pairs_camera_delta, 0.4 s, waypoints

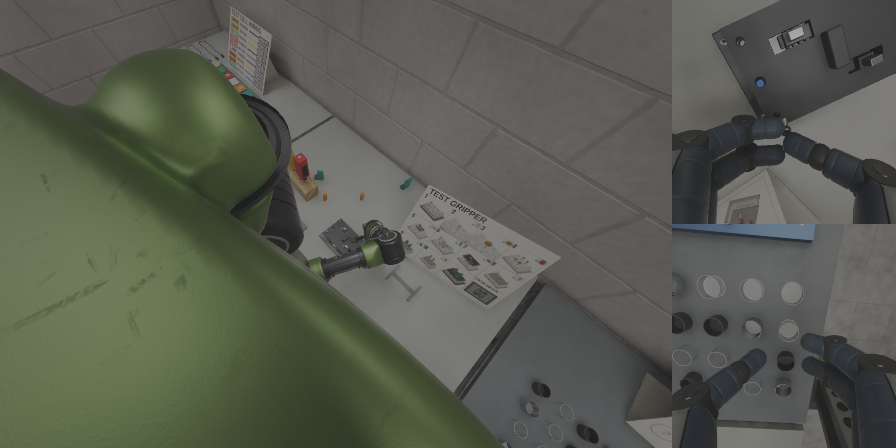R 620 698 450, 0 44 90, -63 70 -34, 30, tips 0 -24 146, 12 23 146, -12 23 146. L 118 68 856, -8 31 95, -22 -93 29, 0, tips 0 8 130, 12 -8 132, -12 -6 130. Base. Camera 889, 0 -43 -90

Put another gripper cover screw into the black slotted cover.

R: position x=+0 y=+0 z=+0 grip=+1 thumb thumb_x=+0 thumb_y=+0 thumb_z=+0 index index_x=+0 index_y=+1 index_z=+0 middle middle_x=+0 middle_y=+1 middle_z=+0 | L: position x=+4 y=+10 z=+8 rotation rx=-0.4 ry=+1.0 rz=+0.9 thumb thumb_x=+0 thumb_y=-2 thumb_z=-1 index index_x=+0 index_y=+4 index_z=-3 middle middle_x=+0 middle_y=+0 middle_z=+0 | base forward=+0 left=+0 turn_left=+0.0
